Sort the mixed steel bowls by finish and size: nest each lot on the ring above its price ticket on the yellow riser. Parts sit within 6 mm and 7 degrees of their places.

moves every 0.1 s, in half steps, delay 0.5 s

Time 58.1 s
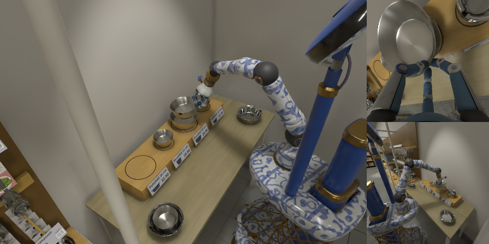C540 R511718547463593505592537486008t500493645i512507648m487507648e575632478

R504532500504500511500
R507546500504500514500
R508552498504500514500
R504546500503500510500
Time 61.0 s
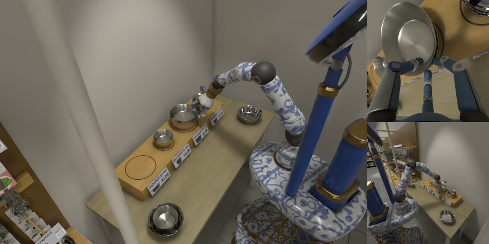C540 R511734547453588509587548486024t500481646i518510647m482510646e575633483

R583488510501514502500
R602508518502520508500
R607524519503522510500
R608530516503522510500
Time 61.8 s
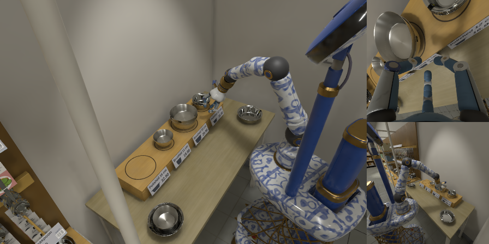C540 R531727549457589513585545474030t500477646i520511647m480511646e585627479

R605532516502522503500
R605532516503520501500e506506522
R606532517500520500500e499508529
R606530517500522500500e498512536
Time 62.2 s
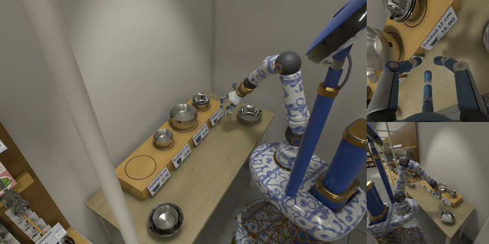C540 R554734553453585524576552462030t500477646i520511647m480511646e597623481

R606530517499522498500
R603532515499522498500
R598532515499522498500
R576534513501516497500
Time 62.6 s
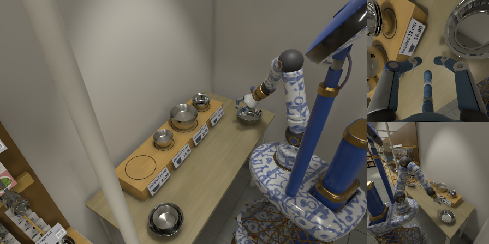C540 R577740557455583532568555451030t500477646i520511647m480511646e601624485

R549534508501510497500
R523522503
R507506500500502500500
hold
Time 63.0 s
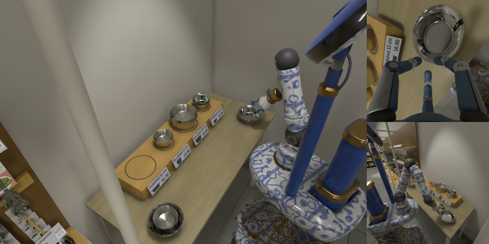C540 R600747561461583539558555440030t500477646i520511647m480511646e601627495

hold
hold
hold
R497520502
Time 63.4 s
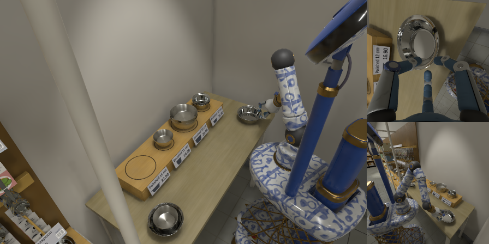C540 R610753562464584541555555437030t500477646i520511647m480511646e600632504

R493542504499500498500
R490548506
R491542508
R488530512
R488520514
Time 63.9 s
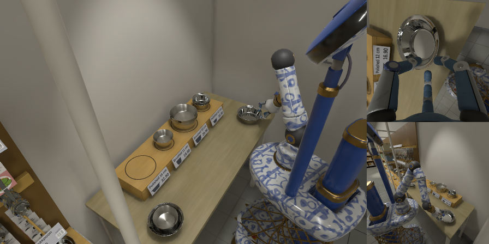C540 R610754562464584542554555436030t500477646i520511647m480511646e599633506

R491510508
hold
hold
hold
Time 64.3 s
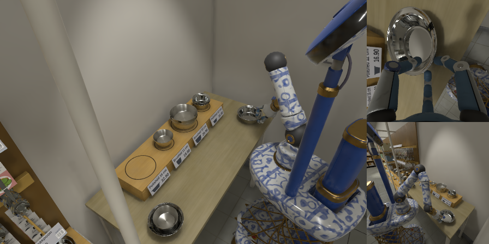C540 R608763564465584541555554436030t500477646i520511647m480511646e596639513

Rt500511500i494497501m506496501
Rt500514498
Rt500515496i493496500m507496500
Rt500516494i493496499m506497499
Rt500514494i495497499
Rt500515494i494496498m505497499
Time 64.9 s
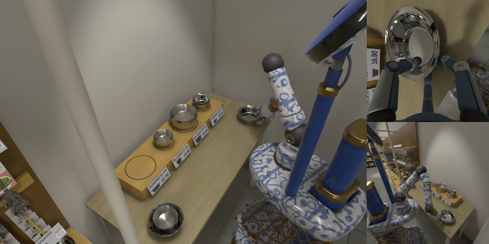C540 R606765565465584541555554436030t500477646i520511647m480511646e594641515

Rt500515493i492493496m507494498
Rt500515492i491490495m508492497
Rt500517490i491487494m508489496
Rt500519487i492484493m509486493
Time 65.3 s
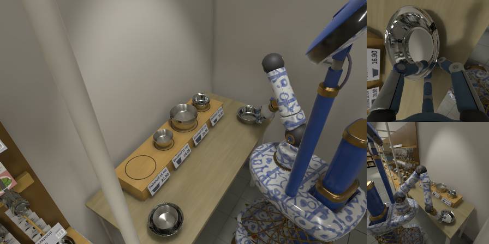C540 R606765565465584541555554436009t500493643i513508648m487508647e594641515

Rt500520484i492483492m509484492
hold
R500496500
R501474502
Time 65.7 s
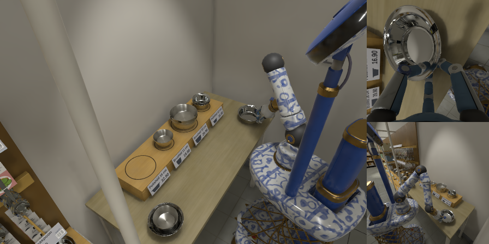C540 R606764565465584541555554436006t500498644i512510648m488510648e594641515

R501448502
R500420500
R500398500e535434407
R500388500
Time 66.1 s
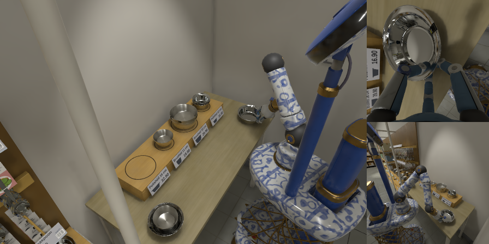C540 R606764565465584541555554436005t500498644i511509648m488509648e594641515

R495388499
R487388494501498502500
R476394487501494502500
R452412475499490503500
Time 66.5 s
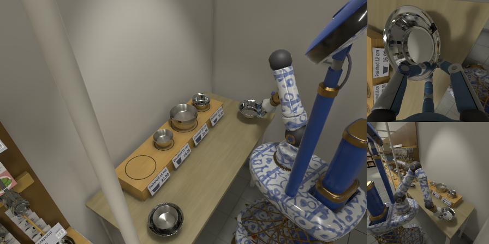C540 R606751565465584541555554436005t500498643i511509648m488509648e598633506

R429432464498484501500
R414456454500480500500
R408478448501478502500
R404494446499478503500
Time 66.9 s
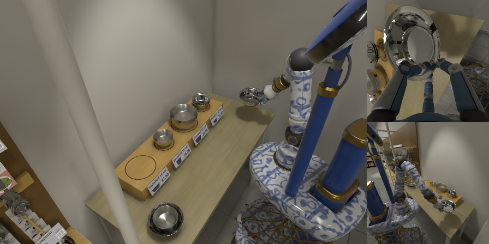C540 R604727564465584541556554437005t500498643i512509648m488509648e610621482

R404500446499478503500
R401500445499476503500
R403500444498476501500
R403502444500476500500
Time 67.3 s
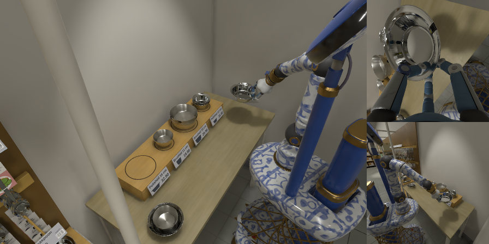C540 R589715556460585536564553444005t500498643i511509648m488509648e626619466

R403502444501476502500
R403502444499478503500
R403502444498478501500
R403500444498476501500
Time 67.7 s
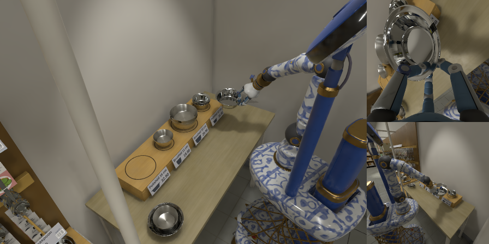C540 R567715544455585528572553456005t500498643i511509648m488509648e627619464

R403500444499476503500
R403500444499478503500
R403502444498478501500
R403502444498476501500
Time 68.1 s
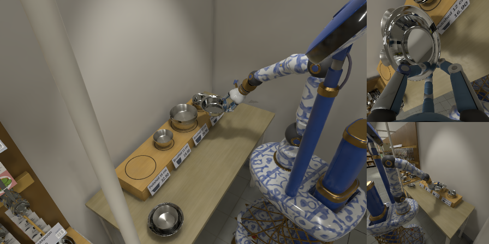C540 R546716532451585520579553468005t500498643i512509648m488509648e622618466

R404500446498476501500
R404500446499478503500e436514502
R403502444499478503500
R403502444500478500500
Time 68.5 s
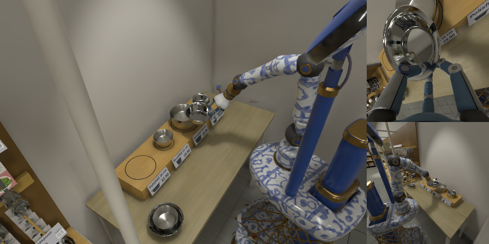C540 R525716519449585512583553482005t500498643i511509648m488509648e612619469

R404502446500478500500
R401500445499476503500
R402500447499476503500
R404502446500478500500
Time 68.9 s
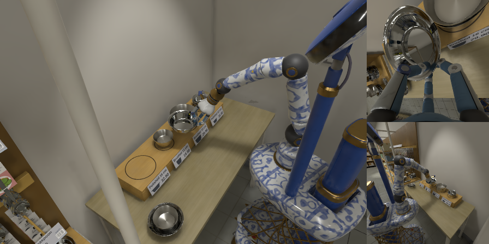C540 R504717507448585502585552496005t500498643i512509648m488509648e599621470

R404504446500478500500
R404508446498478501500
R406516449499478503500
R416538455499480503500
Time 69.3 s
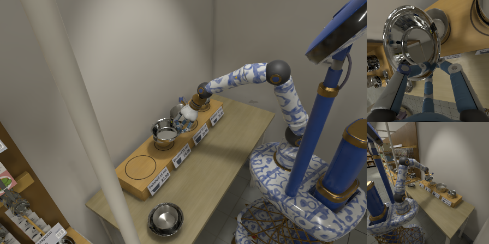C540 R483717495449586493585551511005t500498643i512509648m488509648e584626470

R430556461498484501500
R455562476499490503500e451552492
R480556491
R495532499499498503500
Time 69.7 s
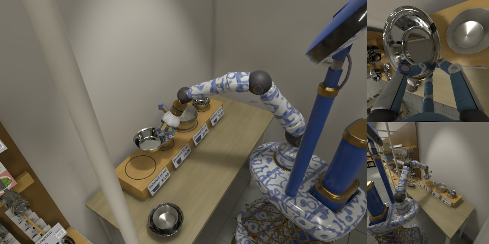C540 R462719483452587485583550525005t500498643i512509648m488509648e568636469

R499510503
R501502502
hold
R500502500
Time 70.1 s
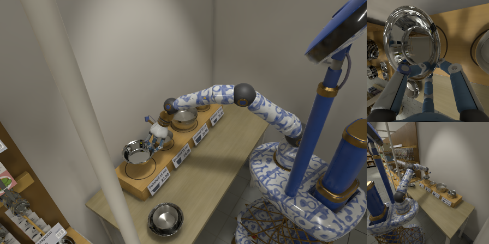C540 R450731476454587480580550533005t500498643i512509648m488509648e554649468

R497518499498500497500
R495534496497500495500
R495540496498500497500
R499536498499500498500
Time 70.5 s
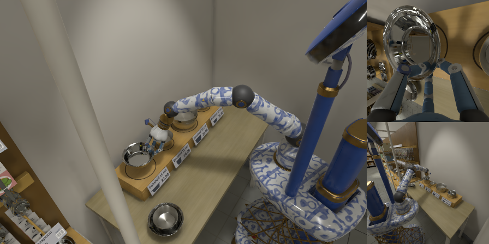C540 R449733476454586480579551534005t500498643i512509648m488509648e552651468

R500526500
R500516500
R502508499
hold
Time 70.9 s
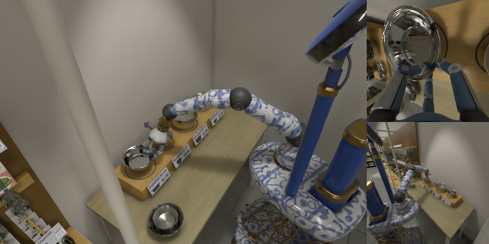C540 R449739475456587479581549533005t500498643i512509648m488509648e550654468

hold
R500500500t500516489i499497499m501497499
Rt500505497i500499500m500499500
Rt500499500i500499500m500499500
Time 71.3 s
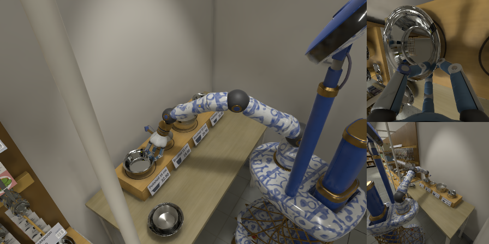C540 R449744475457588478581548533005t500498643i512509648m488509648e548657469

Rt500498501i501499500m499499500
Rt500498500i502499500m498499500
Rt500498499i503500499m498500499
Rt500492500i505502499m495502499
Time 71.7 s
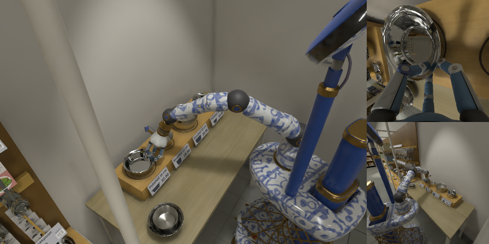C540 R449744475457587478581548533006t500498643i512510648m488511648e548657469

Rt500483501i509504499m492503499
Rt500485502i507502499m493502499
Ri503500500m496500499
R501498502t500499501i498497500m502497499
R509496504t500503500i494496498m507495498
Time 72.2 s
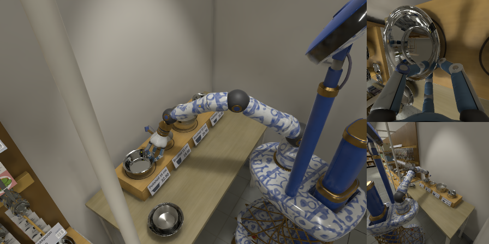C540 R449744475457587478581548533010t500494644i513510648m487511648e548657469

R518492506501500502500t500500501i498499500m501499500
R520484509502500503500t500503499i495497498m504498498
R521476508502500503500t500509497i489493495m510494495
R526460501502500503500t500501500i499499500m502499500
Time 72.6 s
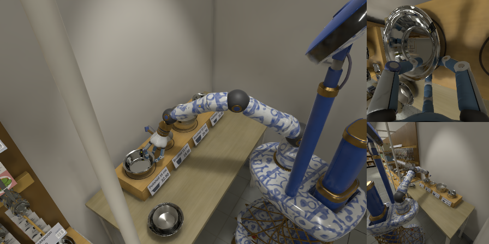C540 R449744475457587478581548533030t500478646i521512647m480512647e548657469

R533452485500498504500t500497501i504502502m496502502
R538474454499496505500t500495502
R538504423499492505500m496502502
R537518410498490504500
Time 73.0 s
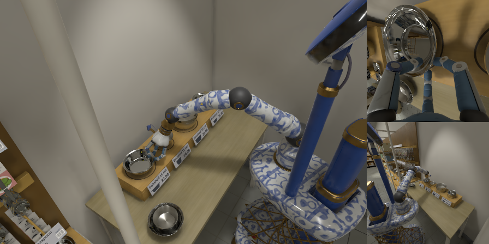C540 R452742477455587479580550533021t500481646i516509645m484509645e552652469

R538520409498492504500
R540520408499492503500
R539522406500492500500
R537522407501490497500
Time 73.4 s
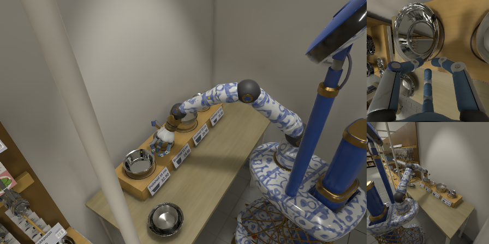C540 R458735472452585478578553534021t500481646i516509646m484509646e558644468

R537520410501490497500
R537520407501492495500
R537522407503492493500
R536522408505490492500
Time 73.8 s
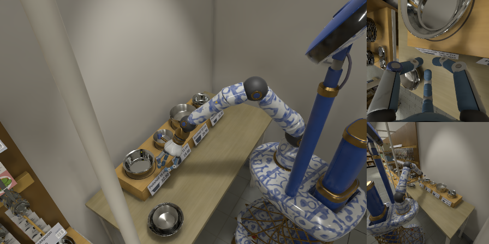C540 R467739452451583475573556539024t500480646i517510646m483510647e564639463

R535522416504492491500
R526526435503494493500
R516528457502496496500
R509518480
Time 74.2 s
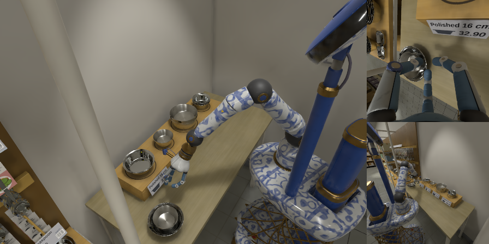C540 R475744432454584472572554544024t500480646i517510646m483510647e566638455

R503504493
hold
hold
R496516500t500502500i498499500m502499500
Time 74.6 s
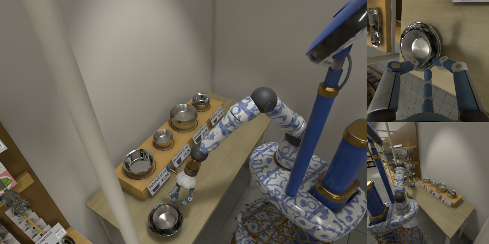C540 R483750413461588473572548551024t500480646i517510646m483510647e566640442

R491532501t500503499i496498499m505497498
R486536499t500501500i499500500m501499500
R485532495500500500500t500503499i497498498m504498498
R483524491t500500501i501501501m499501501
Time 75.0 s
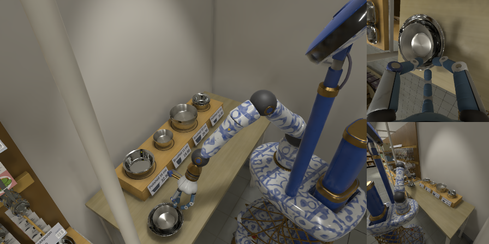C540 R483752411461588473572547551024t500480646i517510646m483510647e566641442

R481516488
R483512487
R486510488
R490506492
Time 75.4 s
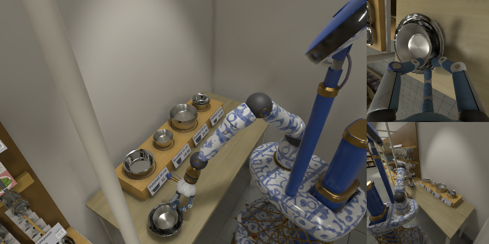C540 R482757411462588473572547551018t500482646i515508646m486508646e562644442

Rm499501500
hold
hold
Rt500513497i493497500m506497500
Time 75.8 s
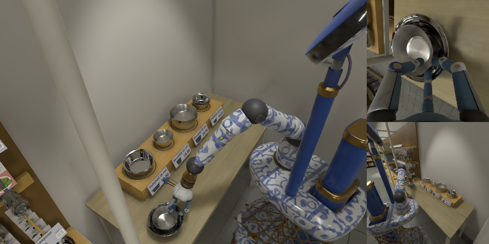C540 R478762409462588473572547551019t500482647i515509646m485509647e558649440

hold
Rt500512497i495498500
Rt500509498i497498500m504498500
Rt500512496i497497500m502497500
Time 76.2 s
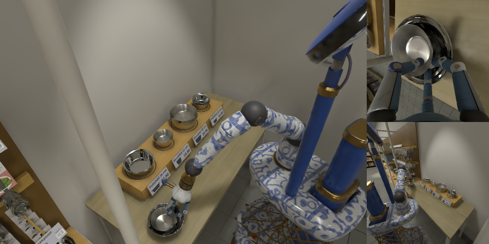C540 R477762408462588473572547551019t500482647i515508646m485508646e558650438

Rt500515494
Rt500516492
Rt500515491
R500502500t500514489m501495499
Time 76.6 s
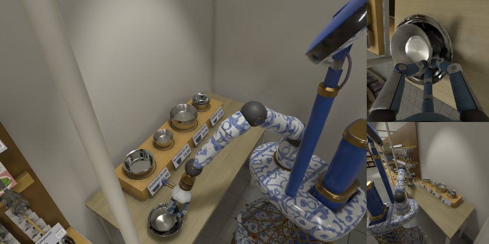C540 R477763408462588473572547551006t500492645i510507647m489507647e558650439

Rt500512490i498494499
hold
hold
R500478500
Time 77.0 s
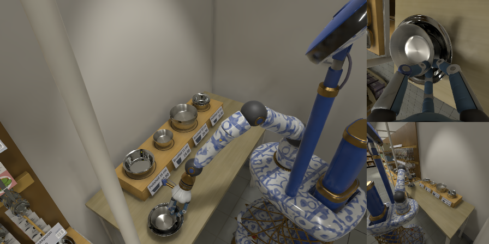C540 R477762408462588473572547551005t500497646i510510649m489509648e558650439

R500450500
R502424503
R502408511
R499404526500504500500
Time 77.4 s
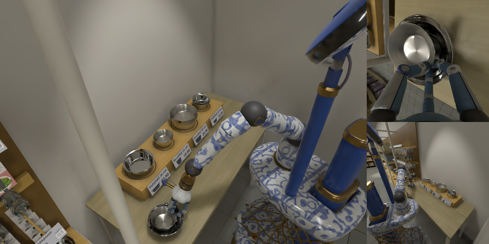C540 R476763408462588473572547551005t500497644i510510649m489510649e558650439

R499410545498510501500
R501428567498514501500
R501448586498518501500
R500468596499520503500
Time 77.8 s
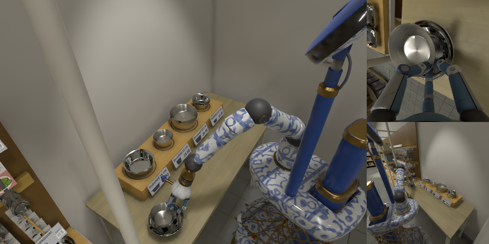C540 R476753408462588473572547551006t500497644i510511650m489510649e562646438

R500480600499522503500
R499486603499522503500t500499500
R499488603500522500500
R499490603500522500500t500500501
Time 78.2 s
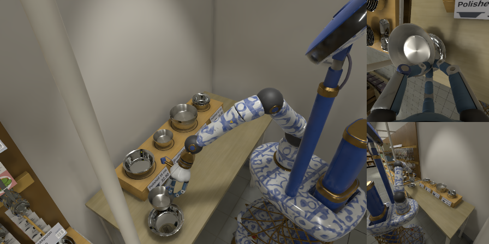C540 R477733420459588475576548545005t500498644i510511650m489510649e573635443

R499488603500522500500t500505499
R501486602501522497500t500508497i497496499
R499488603501522497500i496497499m502497499
R499488603502522496500
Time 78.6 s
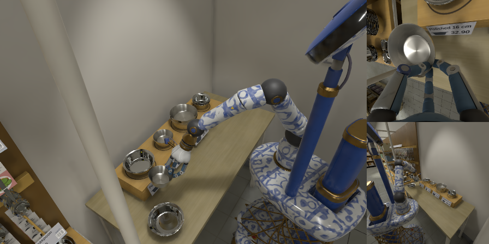C540 R476729440454587481580550533006t500497644i510511650m489510649e575632448

R499488603501522495500
R500488600501522495500
R498488602500522493500
R500488600500520493500
